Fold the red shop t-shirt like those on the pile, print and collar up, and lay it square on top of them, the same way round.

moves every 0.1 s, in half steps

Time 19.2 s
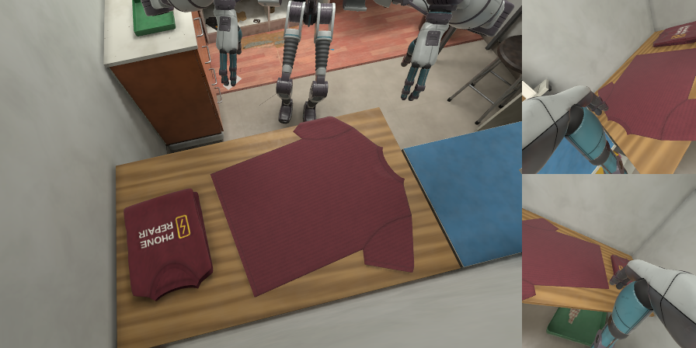C567 R469674425500600500484500401119t521486652i530630654m506630655e389669513 L614679410500600499515501599119t522514652i530370654m506370654e706683484

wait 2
R500502500 L500502500
Re499494504 Le503492508
Re497488509 Le504484511
Re498484511 Le507480515
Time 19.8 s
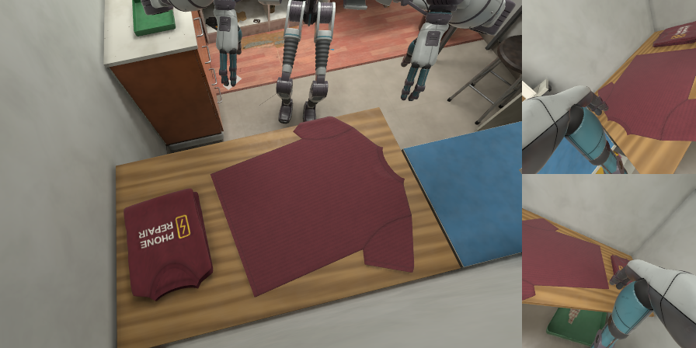C567 R469674425500600500484500401119t521486652i530630654m506630655e389667514 L614679410500600499515501599119t522514652i530370654m506370654e706682485

Re498484511 Le507480515
Re498482511 L500502500e507478515
Re498480513 Le507476517
R500502500e497478515 L500502500e507470519
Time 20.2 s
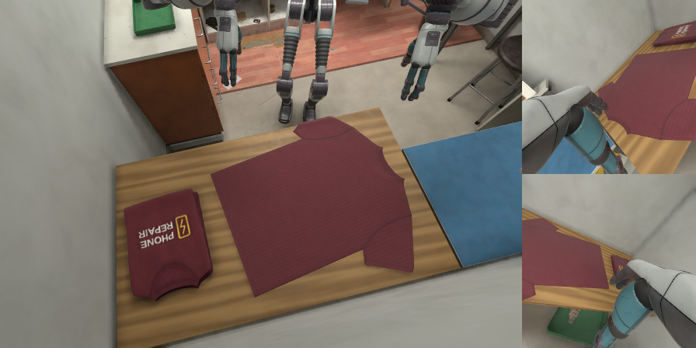C567 R469674425500600500484500401119t521486652i530630654m506630655e389663516 L614680410500600500515500599119t522514652i530370654m506370654e708677488

Re497476515 Le508466521
Re497476515 Le508466521
Re497472515 Le508466521
Re497472515 Le507466519
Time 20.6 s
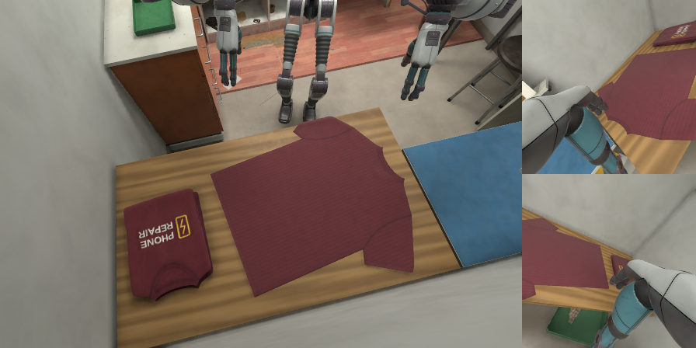C567 R469674426500600500484500401119t521486652i530630654m506630655e388658519 L614679410500600500515500599119t522514652i530370654m506370654e709670492

Re498474513 Le507466517
Re498476511 Le507472517
Re498474513 Le505470515
Re498470514 Le505464517
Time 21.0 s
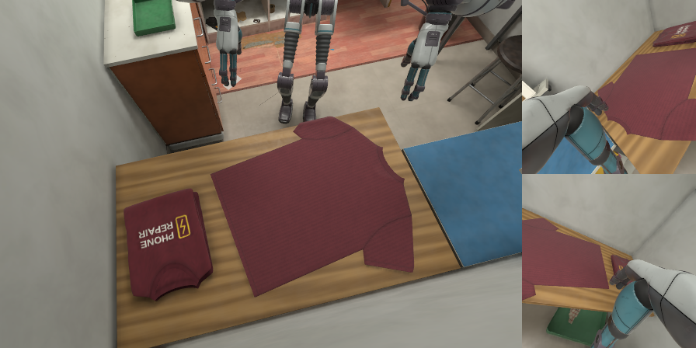C567 R469674425500600500484500401119t521486652i530630654m506630655e387652522 L614680410500600500515500599119t522514652i530370654m506370654e711663495

R500500500e498470513 L500500502e505462517
Re498476511 Le504468513
R500500500e499480508 Le504474510
R500498500e499484508 L500498500e501480508
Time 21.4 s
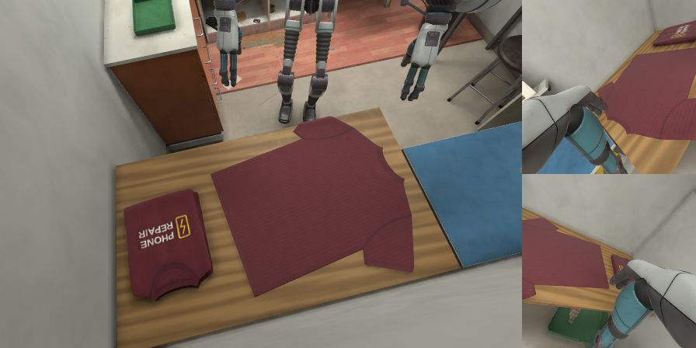C567 R469674425500600500484500401119t521486652i530630654m506630655e387646524 L614680410500600500515500599119t522514652i530370654m506370654e712656498

Re499484506 Le501482508
L500498500
R500500500e500496502 Le500494502
hold
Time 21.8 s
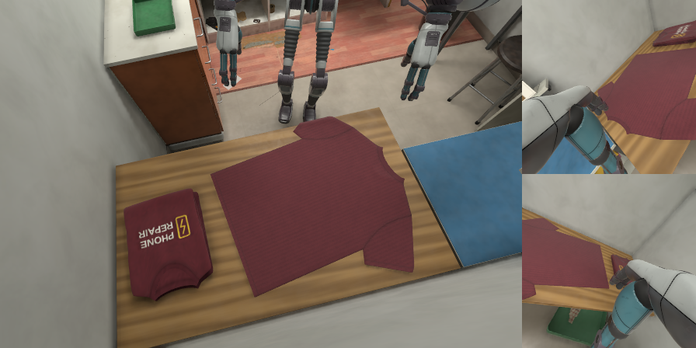C567 R469674425500600500484500401119t521486652i530630654m506630655e387644525 L614680410500600500515500599119t522514652i530370654m506370654e712653499

hold
hold
hold
hold
hold
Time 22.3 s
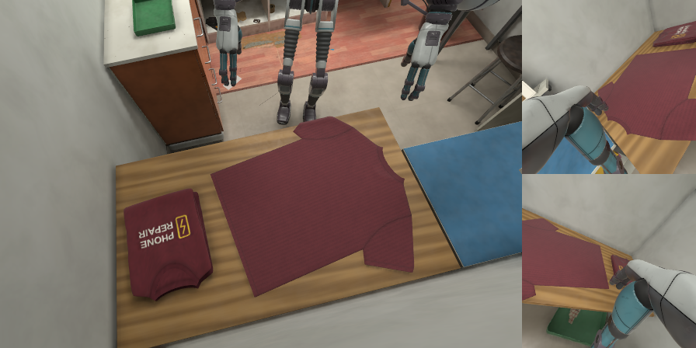C567 R469674425500600500484500401119t521486652i530630654m506630655e387644525 L614679410500600500515501599119t522514652i530370654m506370654e712653499

B502497504
B506492511
B510487518
B514482524
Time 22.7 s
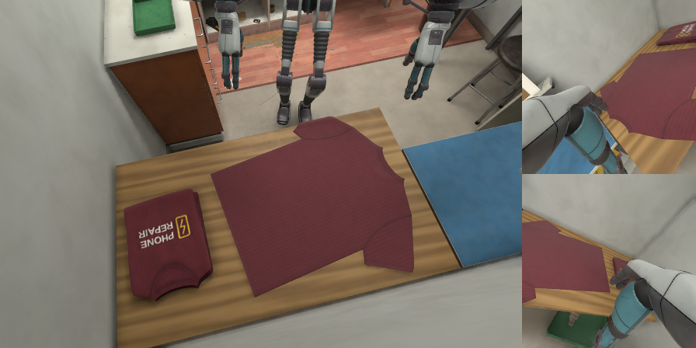C567 R471673420499600500488499401119t521486652i530630654m506630655e386644518 L617679410500600499511501599119t522514652i530370654m506370654e711653502

B518478530
B520474535
B523471540
R500500500 B525469544
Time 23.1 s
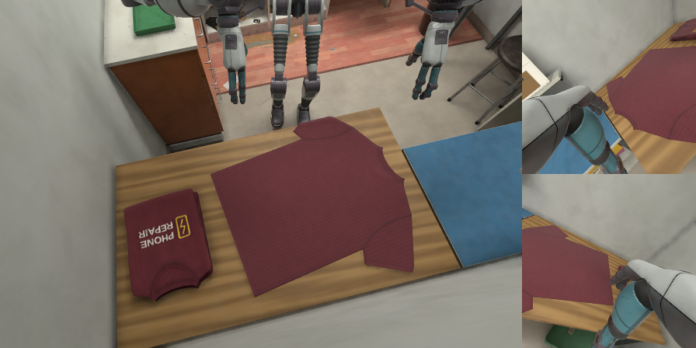C567 R476673404500600500499500400119t521486652i530630654m506630655e381644494 L622679411500600499500501600119t522514652i530370654m506370654e706653512

B527467546
B528465548
B529464549
B529465550
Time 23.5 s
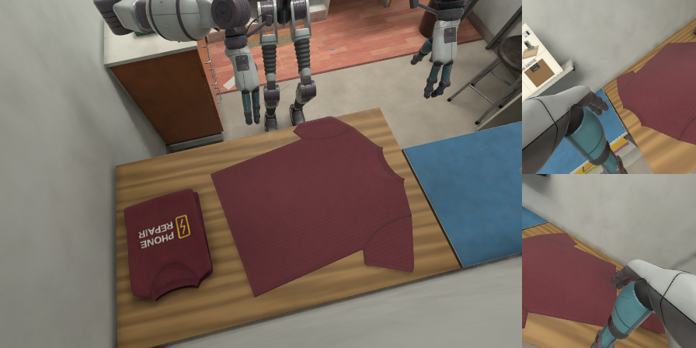C567 R486674384500600500513500401119t521486652i530630654m506630655e378644459 L629679412500600499485501599119t522514652i530370654m506370654e697653524

B528466549
B527467547
B525468544
B523471540
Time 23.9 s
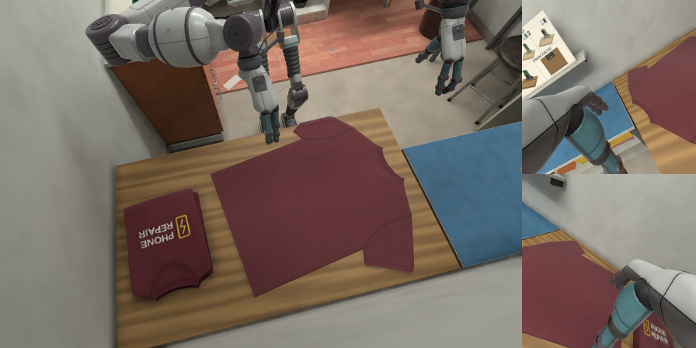C567 R498674366500600500527500404119t521486652i530630654m506630655e381644425 L636679414500600499472501596119t522514652i530370654m506370654e687653536

B520474536
B517478531
B514482525
B511486519
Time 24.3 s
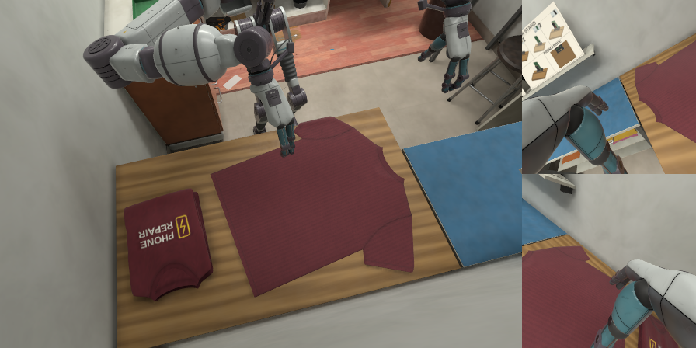C567 R507674356500600500536500407119t521486652i530630654m506630655e386644403 L640679416500600499463501593119t522514652i530370654m506370654e680653542

B507491512
B503496505
hold
hold
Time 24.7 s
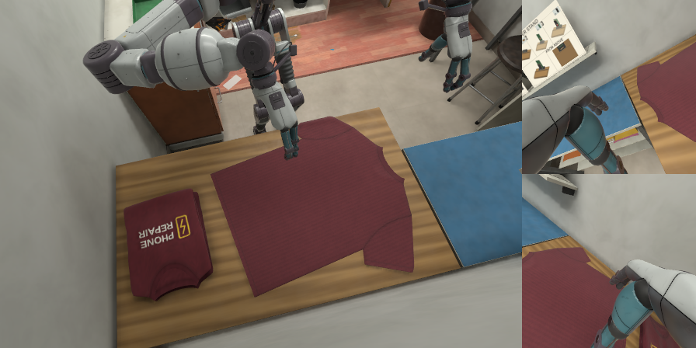C567 R508674355500600500537500407119t521486652i530630654m506630655e387644398 L640679416500600499462501592119t522514652i530370654m506370654e678653543

hold
hold
hold
E499506
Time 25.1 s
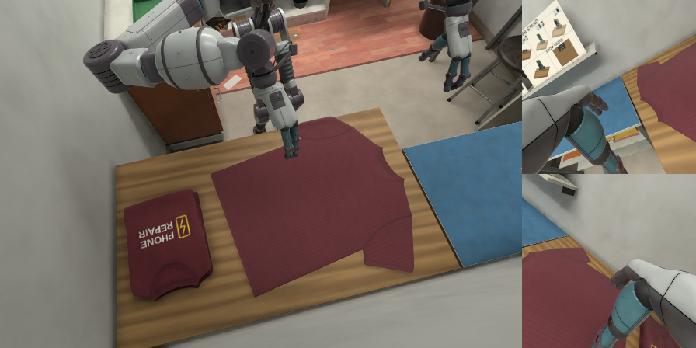C567 R508674355500600500537500407119t521486652i530630654m506630655e387644398 L640679416500600499462501592119t522514652i530370654m506370654e678653543

E495526
E489554
E484575
E484575
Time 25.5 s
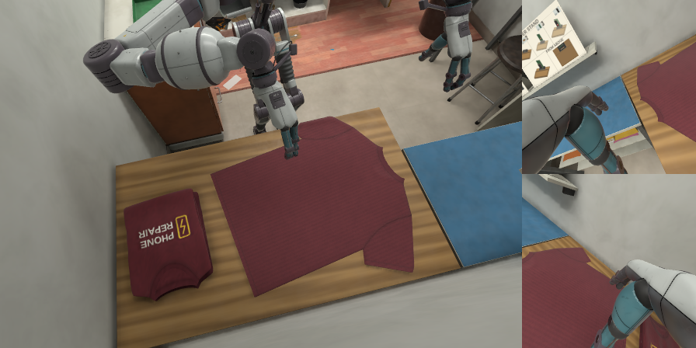C567 R508674355500600500537500407119t521486652i530630654m506630655e387644398 L640679416500600499462501592119t522514652i530370654m506370654e678653543

E489553
hold
hold
hold
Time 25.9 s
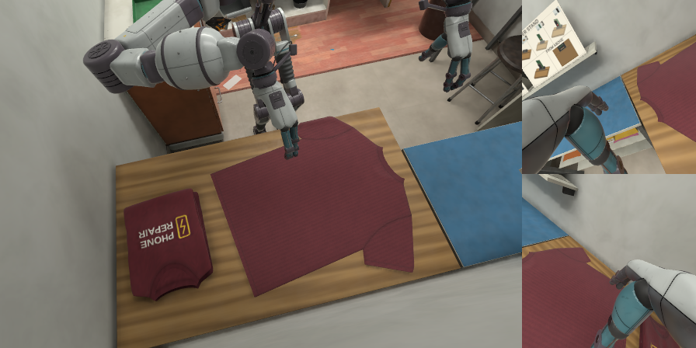C567 R508674355500600500537500407119t521486652i530630654m506630655e387644398 L640679416500600499462501592119t522514652i530370654m506370654e678653543

hold
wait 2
R485506500t500501500i500499500m500499500 L477506499t500499500i500501500m500501500
R469514499t500503501i500498501 L457512497t500497501i500502501
R457520497t500518504i500488503m500492500 L443514495t500482504i500512503m500508500
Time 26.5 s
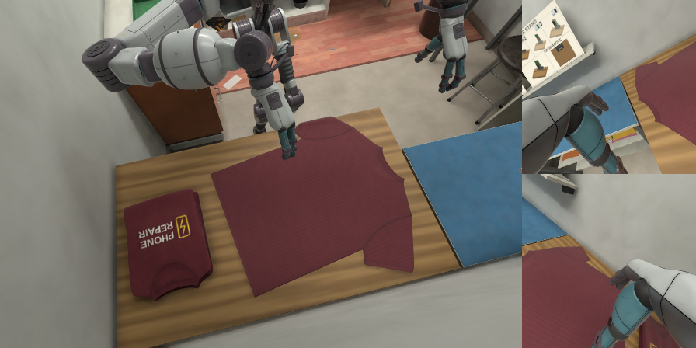C567 R505675355500600500537500407119t521488652i530628654m506630654e384645400 L636681416500600499462501592119t522512652i530372654m506370654e678654541

R452522498t500505501i500495501m500497500 L437516496t500495501i500505501m500503500
R452524500t500502500i500496500m500496500 L432518496t500497500i500504500m500504500
R452524500t500498499i500502499 L432520498t500501500i500499500m500502500
R451526498t500513502i500492501m500493500 L430522496t500485502i500509501m500507500
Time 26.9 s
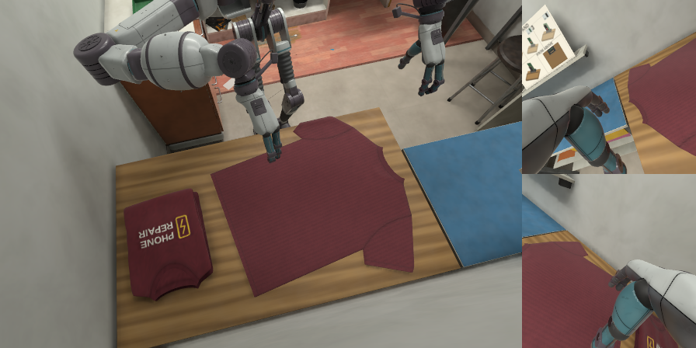C567 R495680354500600499537500407108t521495654i530622655m506625654e375646408 L622684415500600499462501592108t522505654i530378655m506376654e678659531

R449528497t500501500i500499500m500498500 L426524495t500499499i500501499m500502500e495520440
R446530498t500501499i500498499m500496500 L424526496t500502498i500500499m500504500
R446532498i500500499m500495500 L424526496t500506498i500499499m500505500
R446534498t500500499i500497499m500495500 L424530496t500498499i500504500
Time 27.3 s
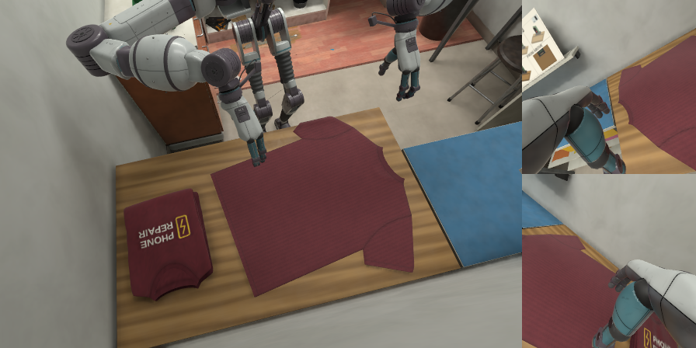C567 R483687354499600499537500407099t521499654i530618655m506619654e366646419 L605690414500600499462501592101t521502653i530381655m506381654e676664518

R446534498t500503500i500495500m500495500 L424532496t500495500i500504500m500505500
R446536498t500504500i500495500m500495500 L426532497t500495500i500503500m500505500
R449538497t500504500i500494500m500495500 L428532495t500495500i500504500m500505500e476528428
R451538498501500498500t500504500i500495500m500495500 L430534496t500495500m500505500
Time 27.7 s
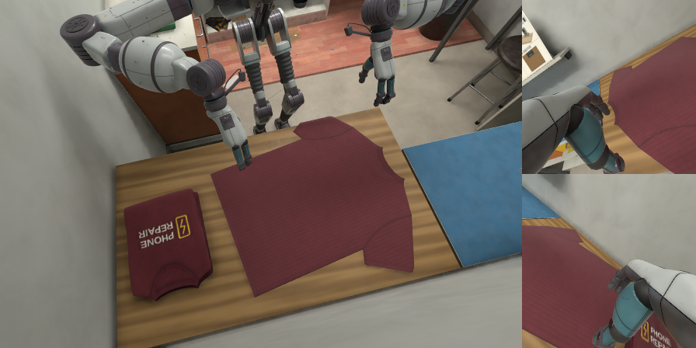C567 R472695353499600500537500407089t521502653i530612655m506612654e358646429 L589697413500600499462501592089t522497653i530386655m506388654e672672502

R452538498t500504500i500495500m500495500 L432534496t500495500i500504500m500505500
R454540499t500504500i500496500m500495500 L436536497t500495500i500504500m500505500
R456542499t500504500i500495500m500495500 L439538496t500495500m500505500
R459542498t500504500i500496500m500495500 L442540497t500496500i500504500m500504500
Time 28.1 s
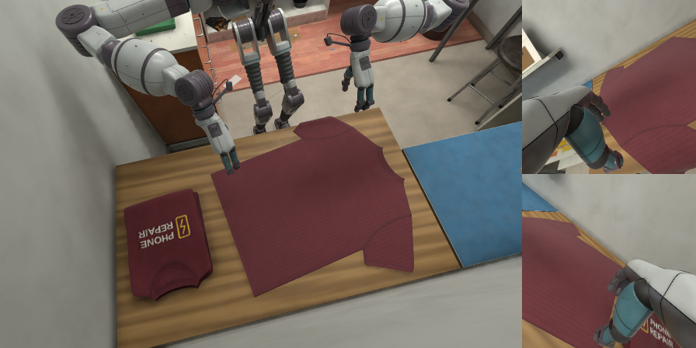C567 R461703353500600500537500407079t521507653i530606655m506606655e353644438 L575705412500600499462501592078t522491653i530391655m506394654e665680489

R461542499t500504500i500495500m500495500 L447538497t500496500i500504500m500505500e468528455
R465542500t500504500i500496500m500496500 L452538498t500496500i500504500m500504500
R469540499t500505500i500495500m500495500 L456538499t500496500i500504500m500505500
R473542500i500496500m500496500 L461540499t500496500i500504500m500504500
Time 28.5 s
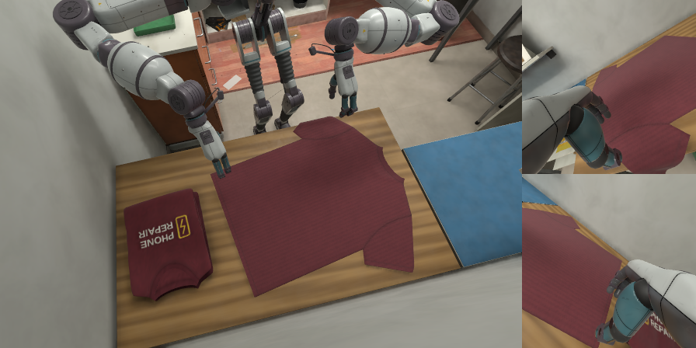C567 R454713353500600500537500407069t521512653i530600655m506601655e351643444 L564714412500600500462500592068t522486653i530396655m506399655e658687480

R475542499t500505500i500495500m500495500 L463540497500502500500t500496500i500505500m500505500
R478540497t500504500i500496500m500496500 L467540498t500496500i500505500m500504500
R480540498t500505500i500495500m500495500 L471538498t500496500i500505500m500505500e481522486
R481540501t500504500i500496500m500496500 L477536499500500500500t500496500i500505500e484518489
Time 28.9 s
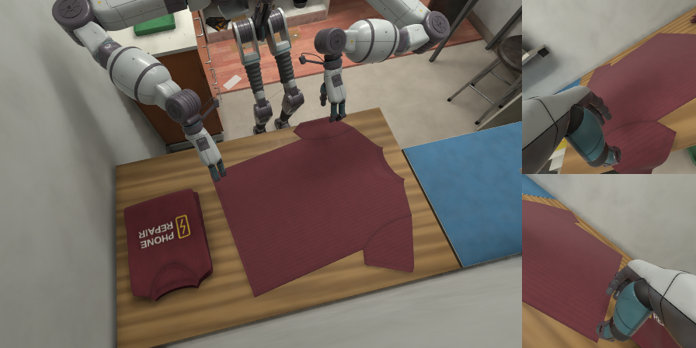C567 R448722352500600500537500407058t521517653i530595655m506595655e350642446 L557722411500600500463500593057t522481653i530402655m506405655e653693476

R485538500t500505500i500496500m500496500 L481536501t500496500i500505500m500504500e485520495
R489536501t500504500i500496500m500496500 L484536499t500496500i500505500m500504500e487522500
R491536502t500506500i500495500m500495500 L485536500t500496500i500506500m500505500e489520501
R492532500i500496500m500496500 L489534501t500496500i500506500m500504500e493516504
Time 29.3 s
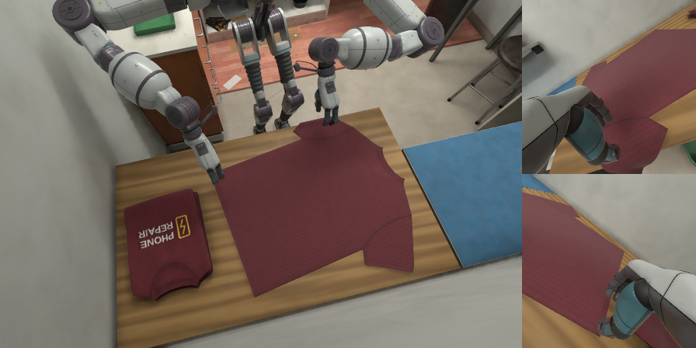C567 R446730352500600500537500407047t522522653i530589655m506590655e350643446 L553730411500600500463500593047t522477653i530408655m506410655e650697475

R494532498t500505500 L492532500t500496500i500505500
R496530499t500505500 L494530500t500496500
R498528501t500505499i500496499m500498499 L496528499t500499500i500502500m500501500
R498524499t500501500i500499500m500499500 L498524499t500493499i500506499m500503499
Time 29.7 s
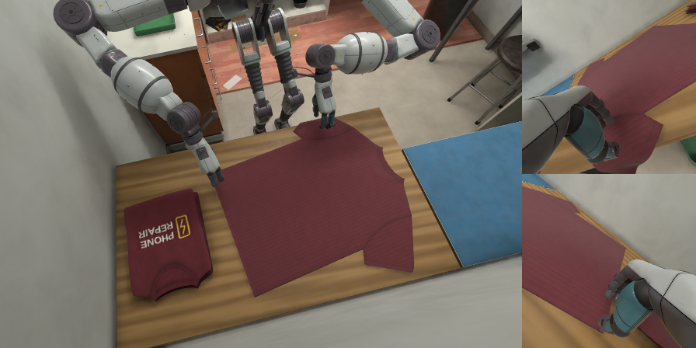C567 R445736352500600500537500407039t522528653i530587655m506587654e350644445 L552736411500600500463500593040t522473653i530413655m506413654e648701476

R500522500t500501500 L499520502t500498500i501500500m499500500
L499512502i500499500
R500504500i500501500 L500504500
hold
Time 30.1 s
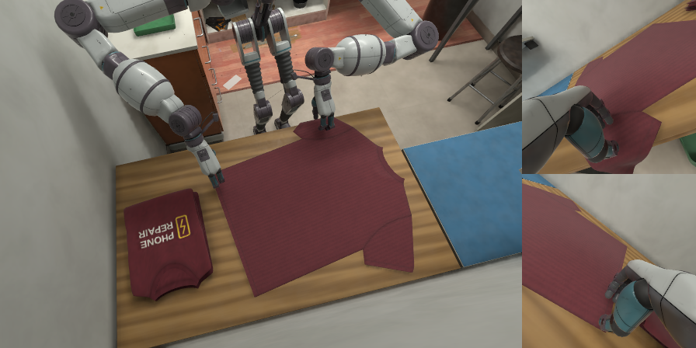C567 R445739352500600500538500407037t522529653i530586654m506586654e351644444 L552740411500600500463500593036t522470653i530414655m505413654e648702477

hold
R500504500 L500504500
R500508500 L500508500
R502512499 L500512500
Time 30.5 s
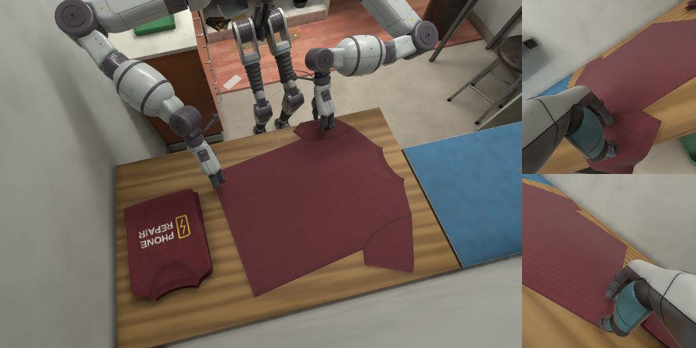C567 R445741352500600500537500407037t522529653i530587654m506586654e351644444 L551741411500600500463500593037t522470653i530414655m505413654e648702478

R502514499 L501514498
R502516499 L500516500e503500503
R502516499 L500518500
R502516499 L500516500
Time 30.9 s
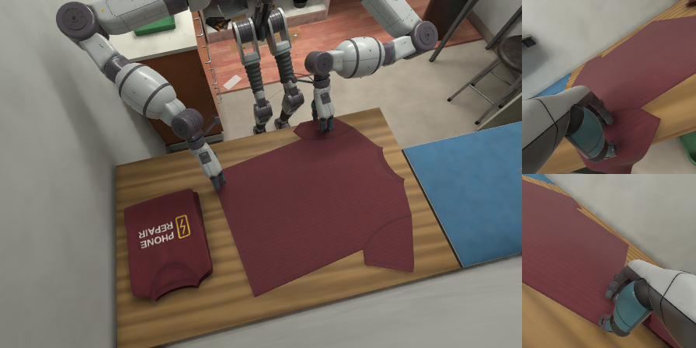C567 R445744352500600500537500407037t522529653i530587654m506586654e352646442 L552744411500600500462500593037t522470653i530414655m505413654e648703479

R502514499 L500516500
R502512499 L500512500
R500510500 L499510502
R500506500 L499508502m501500500
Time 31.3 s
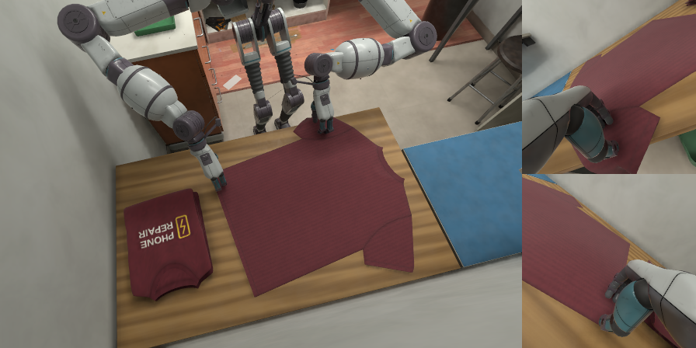C567 R446746352500600500538500407037t522529653i530587654m506586654e352647441 L552746411500600499462501593036t522470653i529414655m505413654e648704480

Lt499501500
Rm500501500 Li501499500
hold
Rm499501500
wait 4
Lt499502500i500499500m499500500
Ri501500501
Rt500501500m500500501 Lt500500501i500500501m500501500
R500504500t500503499i500499499m501500500 Lt500498500i500501500
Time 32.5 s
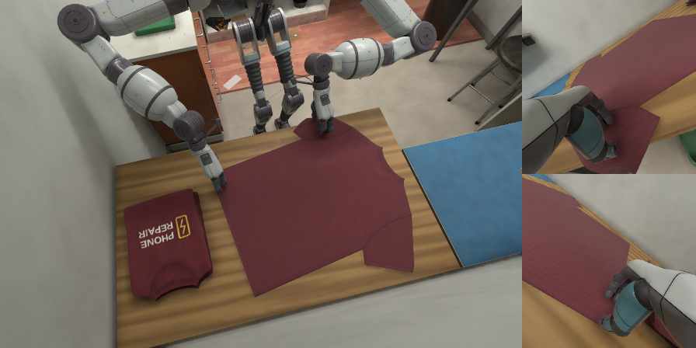C567 R446746352500600500537500407037t522529653i530587655m505587654e352647441 L552746411500600499462501593037t521471653i530413654m505413654e648704480

Rt500511498i500494498m501496499 L500506500t501488498i500507499m500504499
Rt501519496i499488497m500493498 L500506500t502476494i499515496m500508498
R501504498t502526493i499483496m500491498 Lt503468490i499520494m500511497
Rt503527490i499482494m500491497 Lt503474490i500518494m501510497
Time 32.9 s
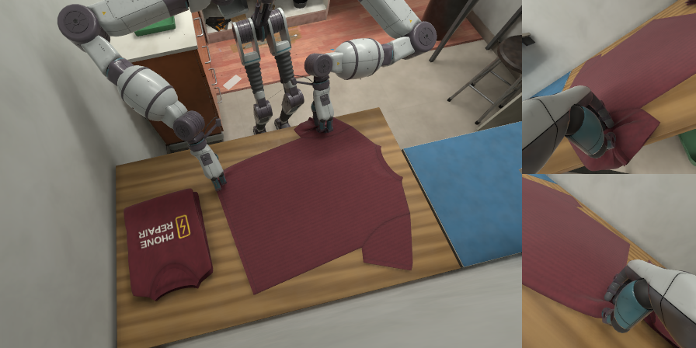C567 R446747352500600500537500407016t522543651i530578653m506582653e352647441 L552746411500600500462500593012t522454650i529424652m506419653e648704480

Rt502516494i500488496m500493498 Lt501488496i500509498m500507499
Rt500506498i500493499m500496500 Lt500500501i500503500m500503500
Rt500504499i500494499m500498501 Lt500502502i500503500m500501501
Rt500503500i500495499 Lt500504502i500502500m500500501
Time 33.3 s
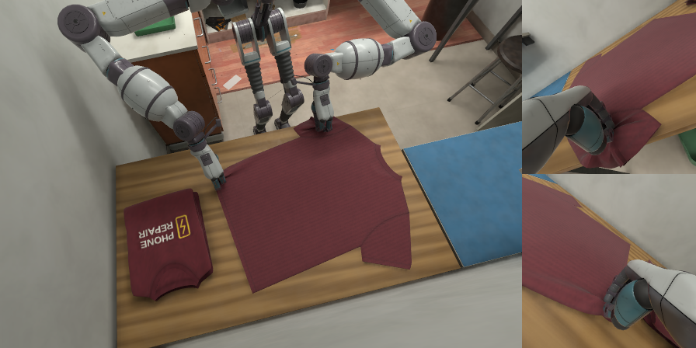C567 R446747352500600500537500407000t523553648i529572652m506574652e352647441 L552747411500600500463500593000t523444647i530429651m506427651e648704480

Rt500502501i500496500m500499501 Lt500506503i500500501m500499502
Lt500506503
Ri500495499m500498500 Lm500500501
Ri500495499m500497500 Lt500501501i500500501
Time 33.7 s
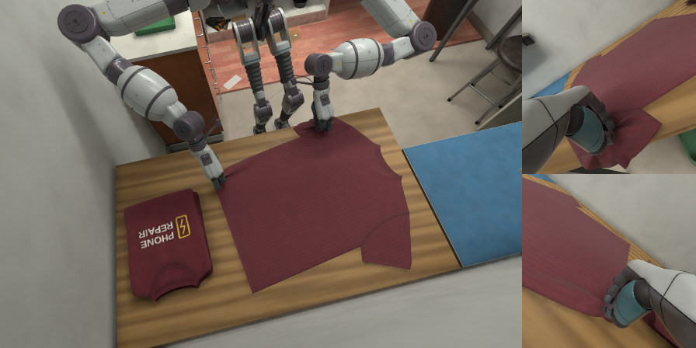C567 R446747352500600500537500407000t523552650i529572653m506573653e352647441 L552746411500600500463500593001t522450650i530430652m506427653e648704480

Lt500495499i500503500m500502500
Rt500505499i500494499 Lt500493498i500505499m500503499
Rt501511496i500490497m500496499 Lt501486495i500509497m500506498
Rt501514495i500488496m500495498 Lt502486494i500510496m500506498
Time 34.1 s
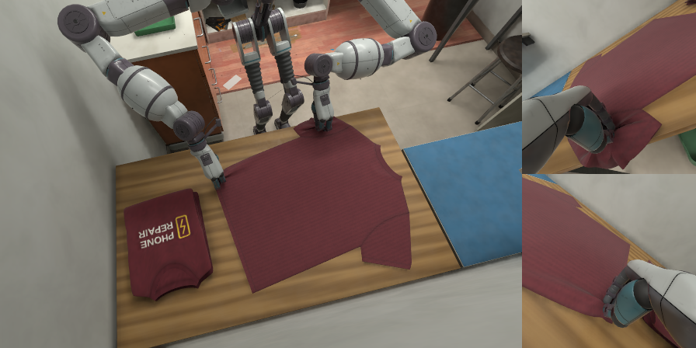C567 R446747352500600500538500407000t523552650i529571654m506571653e352647441 L552746411500600500463500593000t522446650i530432652m506430652e648704480

Rt502518492i500485494m500493497 Lt502484493i499512495m500506498
Rt502521491i500483493m501493497 Lt503481492i499515494m500505498
Rt503526488i499480491m501492497 Lt504478490i499517493m500506498
Ri499479491 Lt504477489i500518492
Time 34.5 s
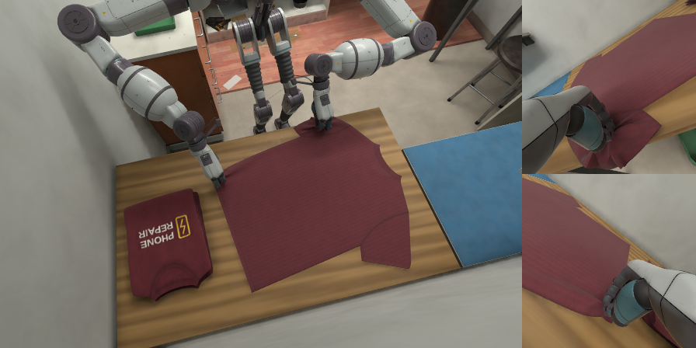C567 R446747352500600500538500407000t522554650i529570654m506568652e352647441 L551746411500600500463500593000t521443649i529432653m506435651e648704480

Rt503526487m500492497 Lt505477489i500519492m501506498
Rt504527487i500478491 Lt505477489i499520492
hold
Ri498479491m500492496 L500502500t504476488i499520491m500505497
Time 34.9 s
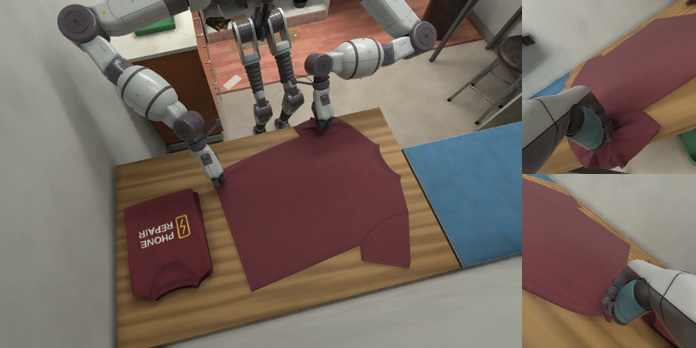C567 R446747352500600500538500407000t522558649i531566653m506567653e352647441 L551746411500600500463500593000t520443649i526432653m507437651e648704480

Rt504524488m501491496 Li503521491m500506498
Rm501491496
Rt505524488i500480491 Li499521490
Lt504477489i495518492
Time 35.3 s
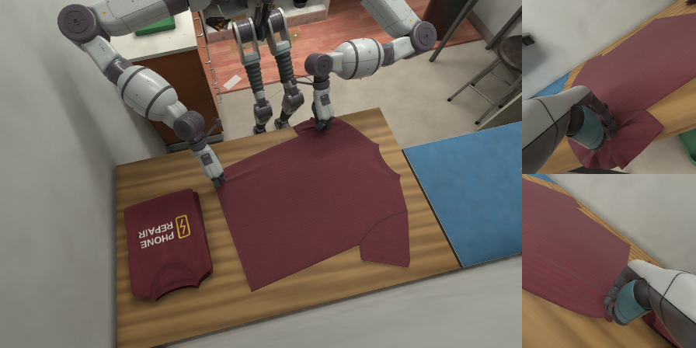C567 R446747352500600500538500407000t519557649i525568653m506567652e352647441 L552746411500600500463500593000t521441649i533435653m506437652e648704480

Lm500507497
Lt505477489
Lm501508496
Lt505479489
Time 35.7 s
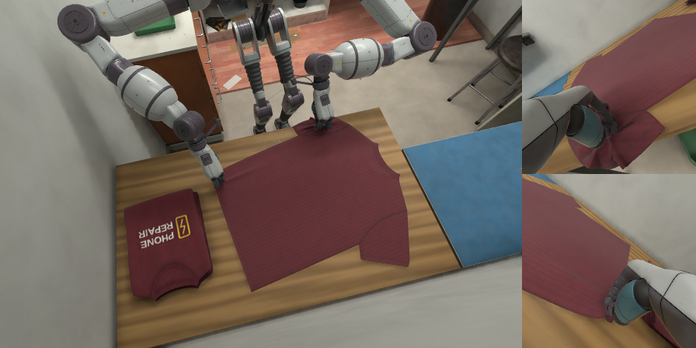C567 R446747352500600500538500407000t519557649i526568653m506567652e352647441 L552746411500600500463500593000t521437648i536440652m506436652e648704480

hold
hold
Li493514493
hold
R498500499 L500494500
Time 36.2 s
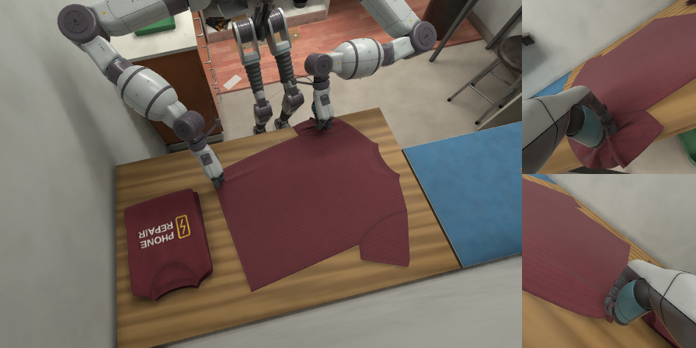C567 R446747352500600500538500407000t519557649i526568654m506567652e352647441 L551746411500600500463500593000t519436647i531437653m506435653e648704480

R498496499 L501486498i498518491
R501490498502498501500 L501480496502498501500t507481490
R501488498 L501476496
R501486496502500501500 L502472494502500501500m501510495e504484487
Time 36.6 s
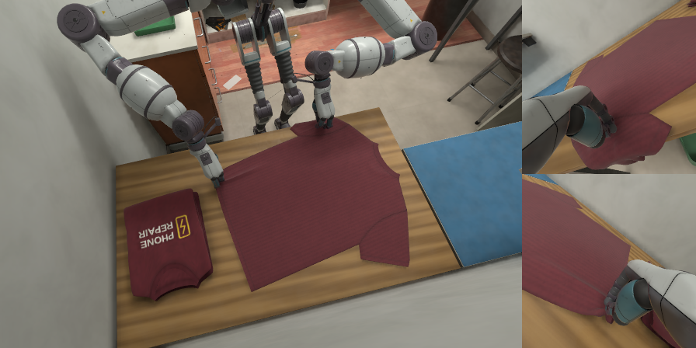C567 R446745352499600500538501408000t519557649i526568654m506567653e352646441 L552742410500600501462499592000t519436647i532438653m506435653e648703478

R501484496t507525488 L502470492502500501500e505480485
R504484495504500501500 L505470489504500501500
R504484493506500502500 L506470487506500502500
R503484490506500502500 L507468483506500502500
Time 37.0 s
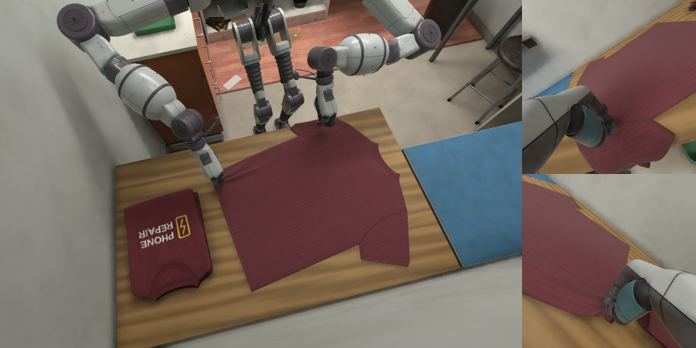C567 R446741351499600503538503408000t519557650i526568654m506567653e352646441 L553736408499600503462497592000t519436647i532438653m505435653e649699475

R503482489505500504500 L508466480506500502500i497517492
R506484487507500504500m501491496 L509468476508500502500t504488494i498512495m501507498
R507484485507500504500 L511470472510500503500t503495497i500508497m501505499
R508484481510500503500 L512470466509500505500t503501499i502504499m501503500e503474482
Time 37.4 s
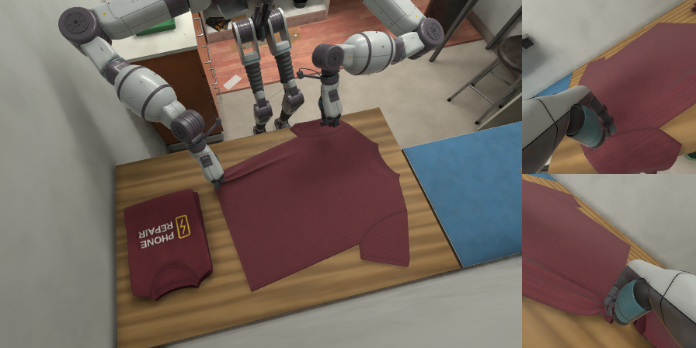C567 R447738348496600508538509408000t519557650i526568654m506567653e354647438 L555729404497600509462491592000t519436647i532438653m505435654e649695472

R508486480511500503500t507526487i503478490 L515470465509500505500t501508502i499498502m500500501
R508488480511500505500 L516474461511500505500t499513503i500494503m499497502
R509488478511500505500 L517476457511500505500
R509488476513500506500m500490495e522504461 L518482455511500503500
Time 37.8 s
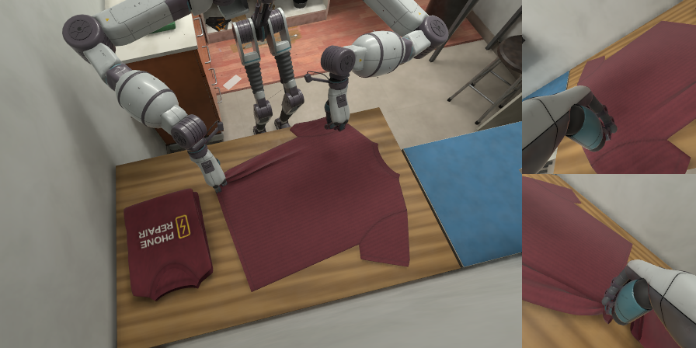C567 R449735344493598516537518409000t521557650i531566653m507567653e357650432 L558723396493598517463482591000t519440647i532437654m504436654e649691468

R510492474513500506500 L518484453513500504500t499511503i501494502
R511492470513500506500 L519488451513500506500t499509502
R510496474515500507500 L519492451513500506500t501494498i500505498m500502499
R510496474513500506500 L521498452513500506500t504479492i498515493m501507496e493486481
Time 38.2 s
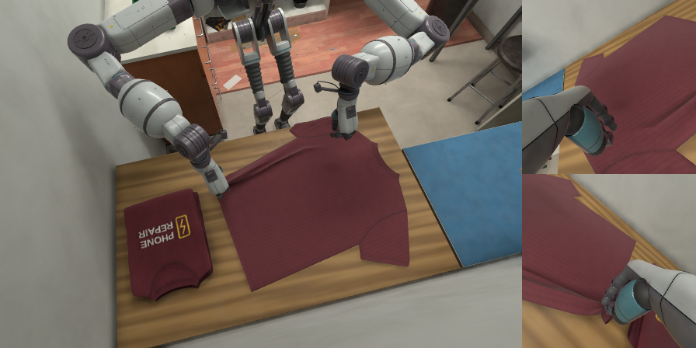C567 R451733339489596527536529411000t521558649i532566653m506566653e363651423 L562720386489596527464471589000t518449649i533433656m504433655e647688464

R510500474513498506500 L521502452513500506500t506468486i497523489m502512494e491486481
R508502481509500505500 L515502465t505475488i497516492m502509495
R505500491503500503500 L505500485502500501500t504484492i502512494m501506496
Lt505491496i505508497m501504498
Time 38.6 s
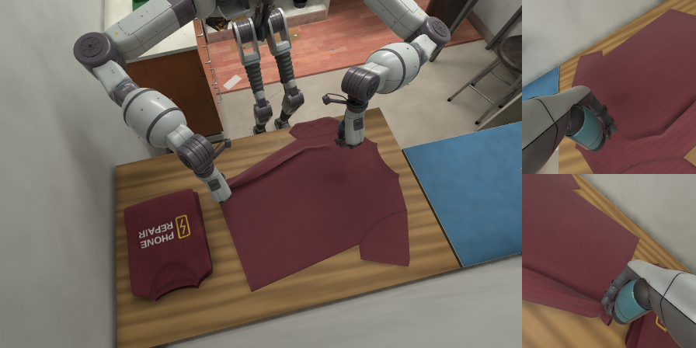C567 R452733335486593533535536414000t521558649i532566653m506566653e368653417 L565720378487593533465464586000t519438646i534442652m504435654e645686460

Lt501501500i498497502m501502499
Lt499509503i498491504m501500501
Lt499513504i500491504m501498501
Li501492503
